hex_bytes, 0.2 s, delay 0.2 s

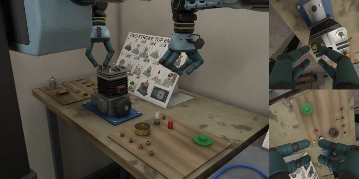R 144 217 722, 0 100 1, -93 0 -38, 14, tips 19 -15 109, 19 15 109, -19 15 109, -19 -15 109. L -127 212 871, 6 96 -27, 97 0 22, 19, tips 19 18 131, 19 -17 131, -19 -17 131, -19 18 131. Base. Camera 412, 0 34 94, 100 0 0

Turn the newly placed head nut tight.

800800800800800800DF180080080080080080080080080080080080081585180A6857F6350D48800800800800800800800800800800800800800800800
